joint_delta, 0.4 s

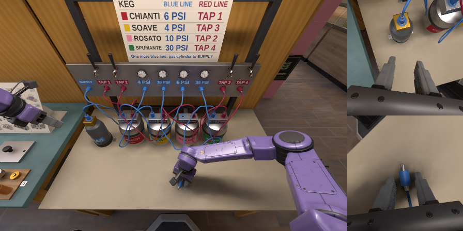R joints 77 28 66 109 61 72 -90, 326 -36 20, -20 11 -97, 47 88 0, 38. L joints 75 97 118 106 70 99 -44, 456 478 329, 31 -15 -94, -42 -91 1, 38. Torso joints 764. Base. Head 1 48. Camera 129 1 739, 67 1 -74, 1 -100 0

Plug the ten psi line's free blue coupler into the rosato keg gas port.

R500501500500500500499462 B500500500
